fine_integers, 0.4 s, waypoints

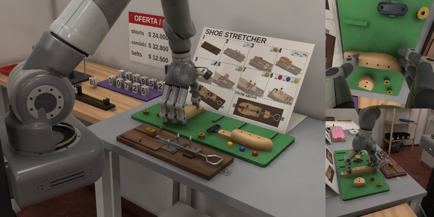R 578 174 45, 10 -3 -99, -94 -33 -8, 104, tips 0 -65 176, 30 54 178, 0 62 178, -30 70 178. Camera -159 -745 547, 53 75 -39, 82 -57 1
57756,17365,4484,-25289,18021,-1492,10369,0,-6506,17627,3034,5353,17813,0,6193,17778,-3034,7000,17807

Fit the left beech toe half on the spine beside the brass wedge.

55322,16669,9297,-23464,20473,-1550,8885,0,-5231,17639,3034,5120,17813,0,5111,17782,-3034,5791,17911
